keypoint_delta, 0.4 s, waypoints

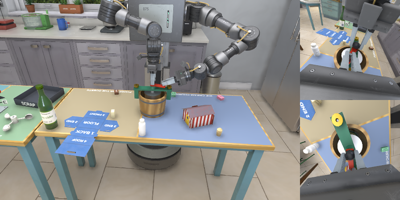R 20 496 1020, 0 100 0, 19 0 98, 28. L 83 496 1000, -94 34 -1, -1 0 100, 8. Base. Camera 702, 0 52 85, 100 -1 0

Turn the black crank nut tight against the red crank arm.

R500501500513500485488500514 L500500500500500505500500496 B500500500
